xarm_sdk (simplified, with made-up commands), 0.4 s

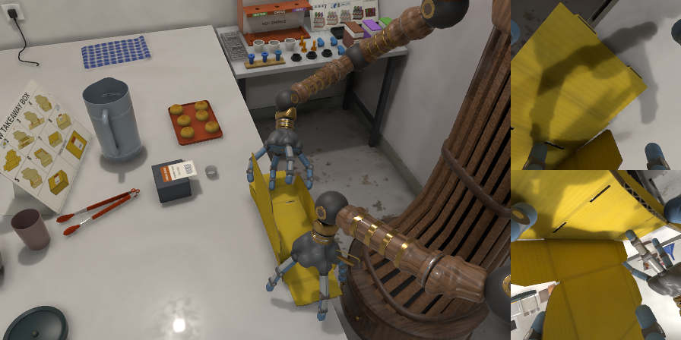R 600 -125 840, 30 76 -58, -9 63 77, 160, tips 0 -91 179, 99 0 174, 0 88 179, -98 2 175. L 620 212 778, 17 8 -98, 0 100 9, 195, tips 0 109 179, 109 -1 179, -1 -109 179, -110 0 179. Base. Camera 919 797 1836, -18 -70 -69, -97 25 0
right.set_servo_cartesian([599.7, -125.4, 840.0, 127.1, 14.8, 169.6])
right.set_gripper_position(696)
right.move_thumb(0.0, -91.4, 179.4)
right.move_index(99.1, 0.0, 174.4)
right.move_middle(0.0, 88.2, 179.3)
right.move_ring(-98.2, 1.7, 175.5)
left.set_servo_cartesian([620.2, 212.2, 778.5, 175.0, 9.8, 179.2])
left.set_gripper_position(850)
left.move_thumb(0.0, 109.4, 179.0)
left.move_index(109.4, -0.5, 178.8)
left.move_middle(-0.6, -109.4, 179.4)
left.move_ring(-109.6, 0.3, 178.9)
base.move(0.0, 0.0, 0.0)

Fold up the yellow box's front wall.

right.set_servo_cartesian([600.4, -125.1, 839.1, 122.9, 14.7, 169.5])
right.set_gripper_position(782)
right.move_thumb(0.0, -101.0, 178.3)
right.move_index(102.6, -0.1, 178.0)
right.move_middle(0.0, 99.2, 179.1)
right.move_ring(-99.3, 0.2, 179.6)
left.set_servo_cartesian([618.5, 214.6, 767.8, 170.2, 9.2, 178.4])
left.set_gripper_position(803)
left.move_thumb(0.0, 109.1, 179.1)
left.move_index(109.8, -0.5, 178.7)
left.move_middle(3.4, -100.4, 182.4)
left.move_ring(-109.9, 0.3, 178.7)
base.move(-0.1, -0.1, 0.0)
